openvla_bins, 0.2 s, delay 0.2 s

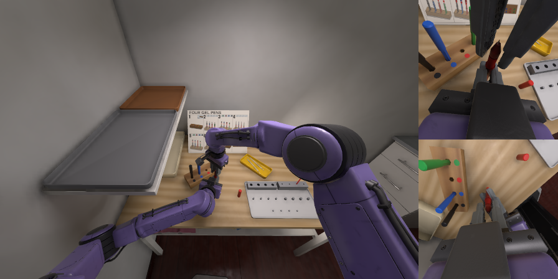R 32 152 668, 0 76 65, 74 44 -51, 19. L 32 203 714, 28 -16 95, 95 21 -24, 11. Base. Camera 1492, 0 -76 -65

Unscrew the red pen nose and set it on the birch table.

128 128 128 128 128 128 0 128 128 128 128 128 128 0 128 128 128
